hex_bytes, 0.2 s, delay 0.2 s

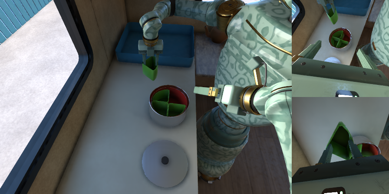R 6 548 627, -1 100 1, 100 1 -2, 49. L 200 401 308, -32 67 67, 92 38 7, 110. Base. Camera 756, -3 80 60, 100 3 0

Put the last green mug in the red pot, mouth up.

6429547A181480764C84A800800800800800800000800800800
